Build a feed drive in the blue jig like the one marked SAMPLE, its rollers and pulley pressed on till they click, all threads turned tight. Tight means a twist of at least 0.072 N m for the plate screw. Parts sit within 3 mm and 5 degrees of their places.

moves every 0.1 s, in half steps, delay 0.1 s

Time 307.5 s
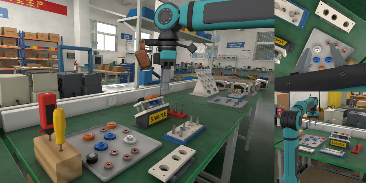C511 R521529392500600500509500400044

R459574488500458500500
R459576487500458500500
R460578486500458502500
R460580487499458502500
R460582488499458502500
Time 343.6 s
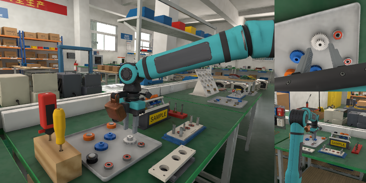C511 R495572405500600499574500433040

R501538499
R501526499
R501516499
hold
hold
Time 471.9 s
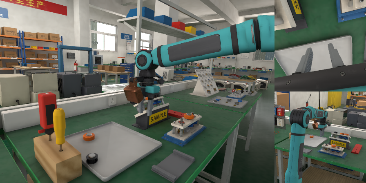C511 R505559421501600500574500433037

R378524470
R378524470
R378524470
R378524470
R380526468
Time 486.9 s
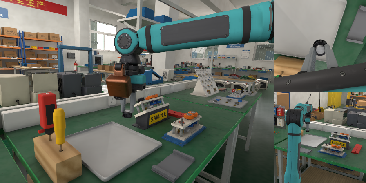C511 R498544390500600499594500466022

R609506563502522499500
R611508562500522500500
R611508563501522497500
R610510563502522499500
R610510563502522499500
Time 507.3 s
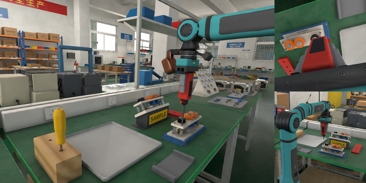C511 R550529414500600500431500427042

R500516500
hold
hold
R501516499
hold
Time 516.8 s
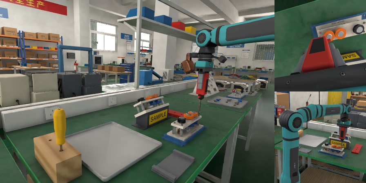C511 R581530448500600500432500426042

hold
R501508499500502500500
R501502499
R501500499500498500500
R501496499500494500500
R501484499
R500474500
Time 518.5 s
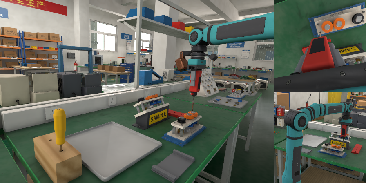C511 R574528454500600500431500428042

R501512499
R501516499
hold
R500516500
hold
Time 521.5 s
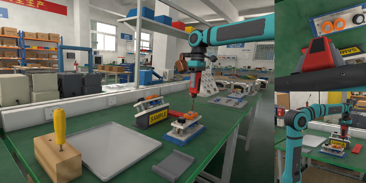C511 R574530454500600500431500427041

hold
hold
hold
hold
hold
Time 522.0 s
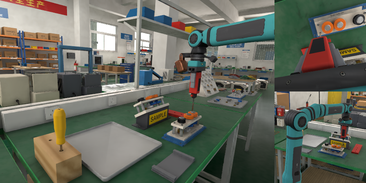C511 R574530454500600500432500426042

hold
hold
R501514499
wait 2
R501508499500502500500
R501504499
R501500499500498500500
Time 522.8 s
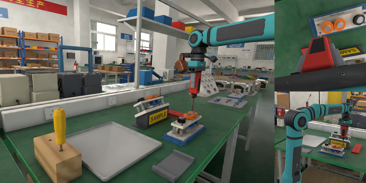C511 R574530454500600500432500426042

R501494499500494500500
R501472499
R500448497
R491426489
R476426481
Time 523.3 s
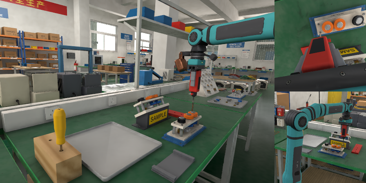C511 R574525454500600500434500425042

R446446465
R418468452
R396486439
R390494434
R387498431500502503500
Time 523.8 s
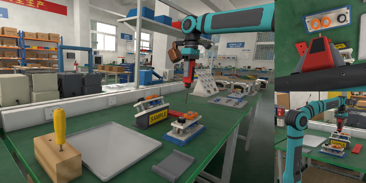C511 R555516443501600500434501425042

R387498431
R387498432
R385500431500502500500
R385500431
R383500432
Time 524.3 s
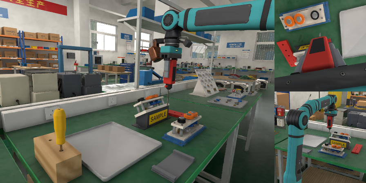C511 R529517428501600501433501426042

R386500433
R386502433
R386504433
R385504432499502501500
R385504432
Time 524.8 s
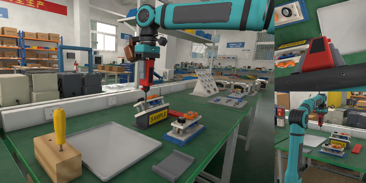C511 R502518413501600500433501426042

R387504432
R387504433
R387504433
R385506434
R385506434499502501500
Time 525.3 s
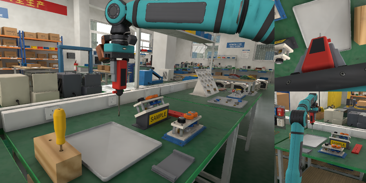C511 R478519399500600500432500426042

R385506434
R385506434
R386508434
R389510434500502500500
R392514437
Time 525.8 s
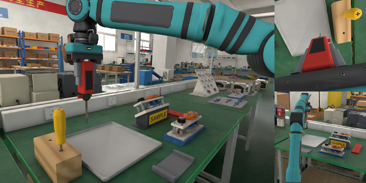C511 R448522382500600500432500427042

R397516440
R418514451
R444510467
R474502484
hold
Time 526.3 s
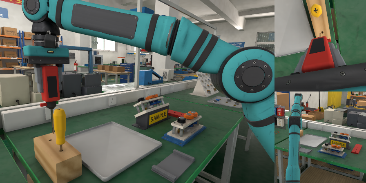C511 R431525372501600500431501427042

hold
hold
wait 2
R504496504
hold
hold
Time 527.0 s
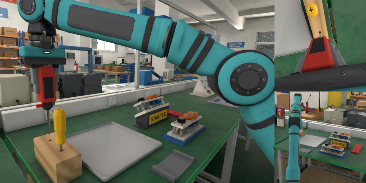C511 R430526373500600500431500427042

hold
R506510503
R506524503
R506528503
R504522502
R504524502
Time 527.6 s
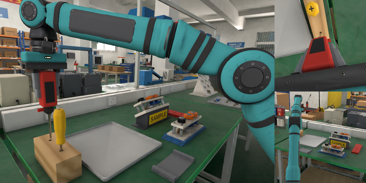C511 R431530373501600500431500427042

R504530502
R504536502
R504536502
R503536500
R504536502
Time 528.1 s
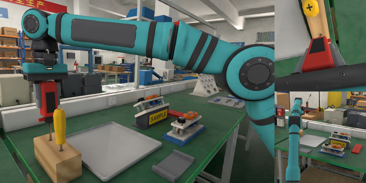C511 R431540373500600499431499427042

R504534502
R504526502
R504514502
hold
hold
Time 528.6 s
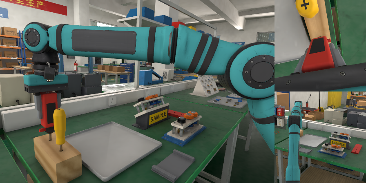C511 R431546373500600499431499427042

hold
R503496503501500499513
hold
hold
R503500500500500500500
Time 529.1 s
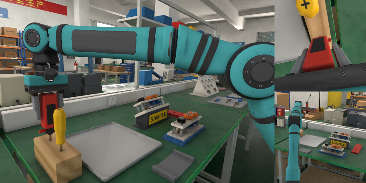C511 R431546373500600500431500427055

R503494500
R503472500
R503446500
R503414500
R503390500
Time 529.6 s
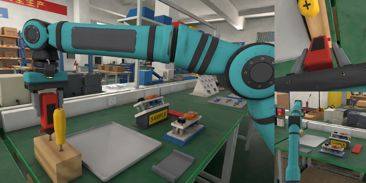C511 R431538373500600500431500427055

R501378501
R501382501
R503406500
R503434500
R503464500
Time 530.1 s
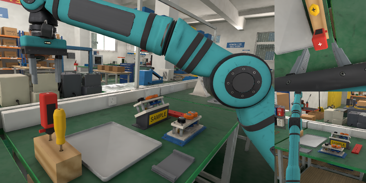C511 R431514373500600500431500427055

hold
hold
hold
hold
hold
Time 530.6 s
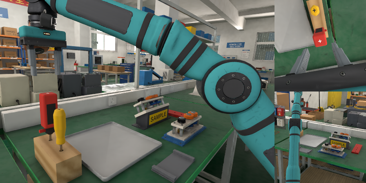C511 R431513373500600500431500427055

hold
hold
hold
hold
hold
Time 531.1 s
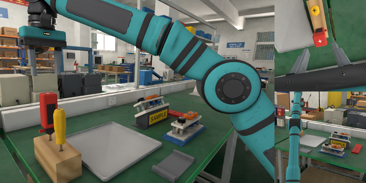C511 R431513373500600500431500427055

done
